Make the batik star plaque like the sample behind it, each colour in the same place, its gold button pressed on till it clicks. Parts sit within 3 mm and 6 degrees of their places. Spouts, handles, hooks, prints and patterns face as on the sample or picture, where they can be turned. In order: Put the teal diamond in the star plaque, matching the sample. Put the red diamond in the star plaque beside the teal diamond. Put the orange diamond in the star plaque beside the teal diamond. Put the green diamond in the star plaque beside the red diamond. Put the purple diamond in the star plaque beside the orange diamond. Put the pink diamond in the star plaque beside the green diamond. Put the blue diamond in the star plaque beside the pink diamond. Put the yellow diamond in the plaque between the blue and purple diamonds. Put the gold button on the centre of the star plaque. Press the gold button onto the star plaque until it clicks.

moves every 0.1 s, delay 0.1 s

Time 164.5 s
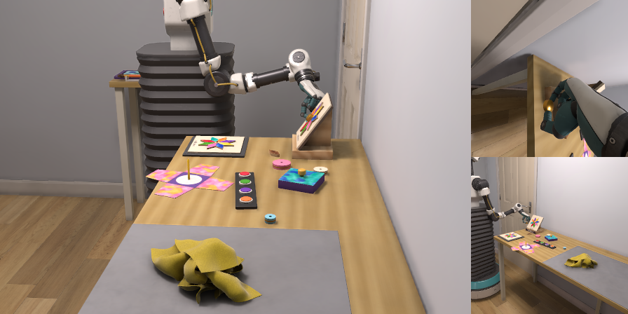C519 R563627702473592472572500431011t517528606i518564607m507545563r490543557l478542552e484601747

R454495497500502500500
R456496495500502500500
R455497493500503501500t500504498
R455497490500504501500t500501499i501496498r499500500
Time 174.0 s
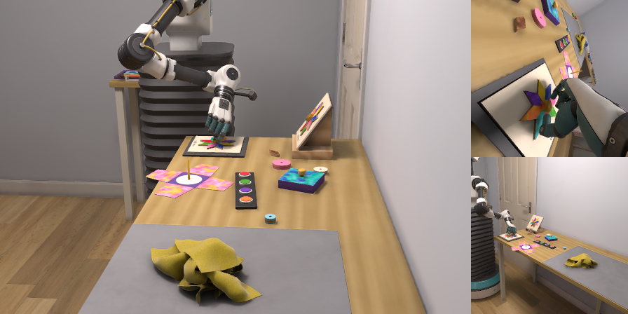C519 R483636677462592493517500402022t517521606i516573608m507544574r491540566l478539560e422565693

hold
hold
hold
Rt500504500i500495501
hold
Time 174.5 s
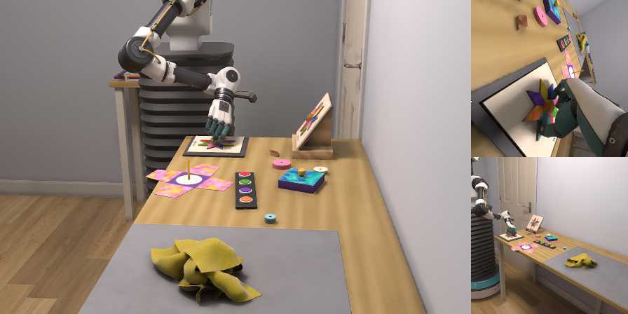C519 R483637677462592493517500402021t516522606i517572607m507544574r491540566l478539560e421567695

Rt501504500
Ri501495500
Rt501502500i501495500
Rt500502500i500495500
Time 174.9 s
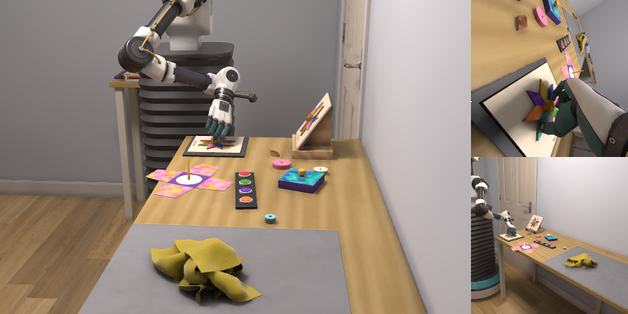C519 R483637677462592493517500402014t517526607i517567608m507544574r491540566l478539560e421567695

Rt500499500i500499500
Rt500501499i500498499l501500499
Rt500504498i501496498m500500497r500500497l501500497
Rt500506498i501494498
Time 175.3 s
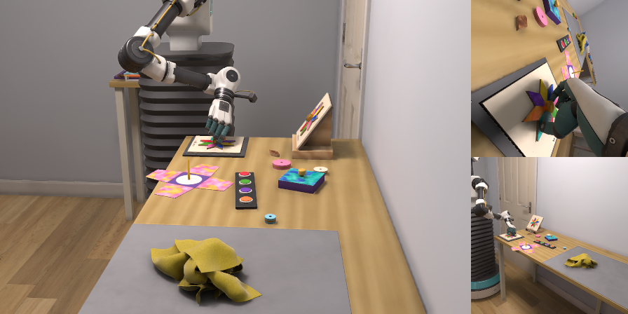C519 R483637677462592493517500402013t517526606i518564608m507544574r491540566l479539559e421567695

Rm500500497l501500497
R501498501t501503499m500500497r499500497l501500497
R501497501t500502499i500497499m500500497
R501497501m500500497r500500497l500501498
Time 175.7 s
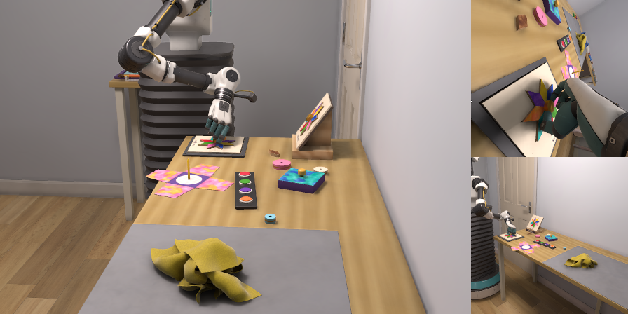C519 R483637677462592493517500402011t518528606i518564608m507544569r490540561l479539555e421566695

R501497501i501496499m500500497r500501498
Rm500500499l500501499
hold
hold
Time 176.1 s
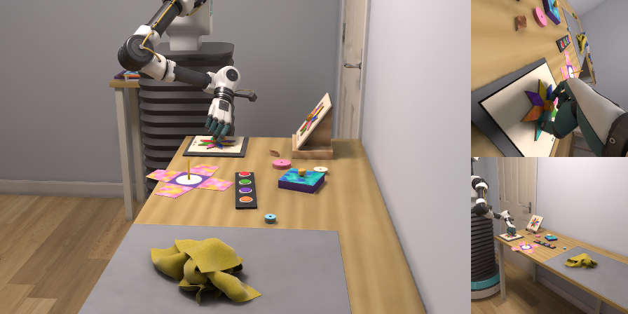C519 R483636677462592493517500402011t518528606i518565608m507544566r490541559l479540554e421565694

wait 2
R501495501
R501492501
R501492501
hold
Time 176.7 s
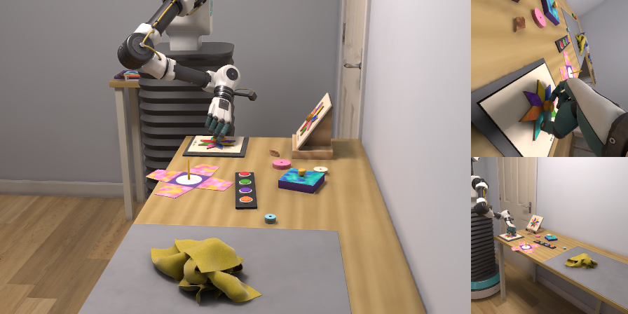C519 R483635677462592493518500402011t518528606i518565608m507544567r490541559l479540554e422563691

hold
hold
hold
R502500503
R503501504
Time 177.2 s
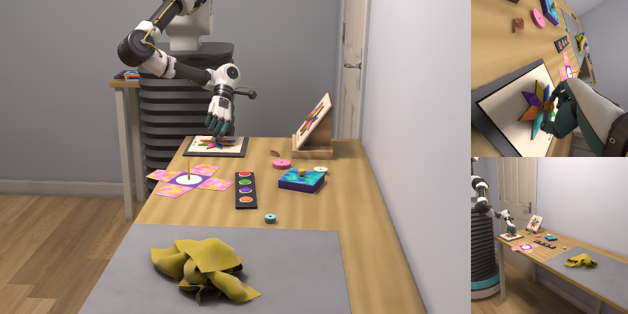C519 R483634677462592493517500402011t518528606i518565608m507544567r490541559l479540554e423561690

hold
R501501502
hold
hold
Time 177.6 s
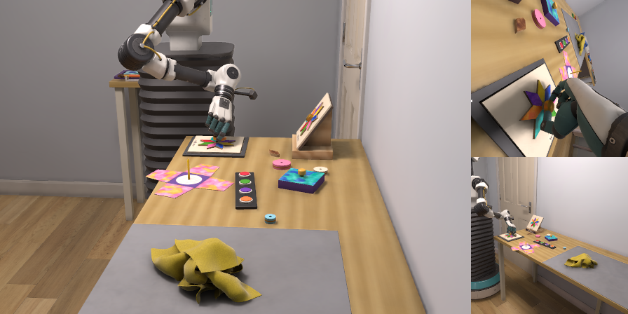C519 R483635678462592493517500402011t518528606i518565608m507544567r490541559l479540554e422565693

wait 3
R502499501
hold
R502500501
R501501501t500501500i501495498
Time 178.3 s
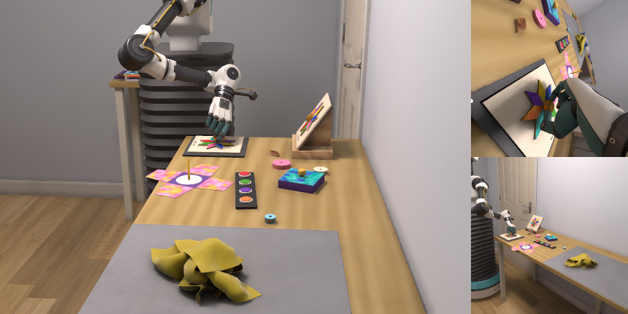C519 R484635678462592493517500402011t518528606i518565608m507544567r490541559l479540554e422565694

R501501501
R501502501
R501502501
R501502502
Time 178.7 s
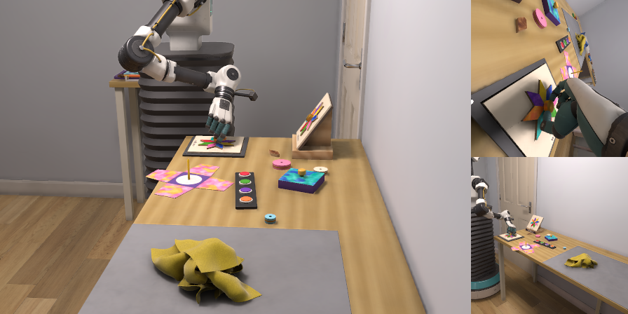C519 R484636678462592493517500402012t518528607i518564608m507544567r490541559l479540554e421566695

hold
Rt500502499i500495498m500500499
R500500501t500503498m500501498r500501499l500501499
Rt500504498i500494497r500501498
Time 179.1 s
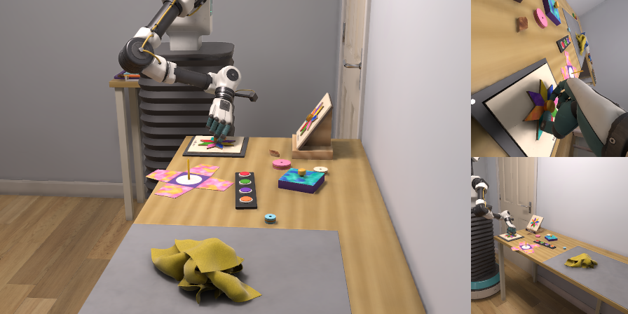C519 R484637678462592493517500402011t518528607i518564608m507544566r490541559l479540553e421568696

Ri501493497m500501498l500501498
Rt500505498m500500498r500501498
Rm500500498
R501499501
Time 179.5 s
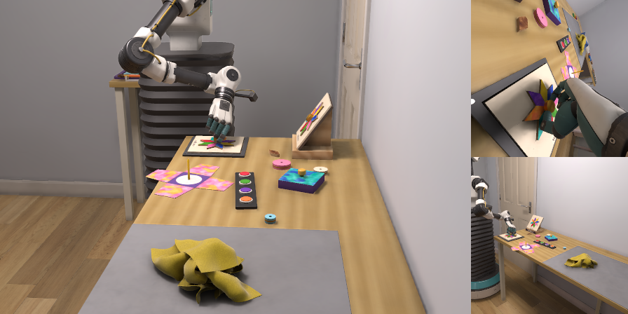C519 R484637678462592493517500402012t518528606i518564607m507545564r490542557l478542552e421568696

R500497501500501499500r499501499
R500496501500504497500
R500496500501507494500t500502499i501495498
R500497500501509492500t500501499i501496499m500500501r500500501
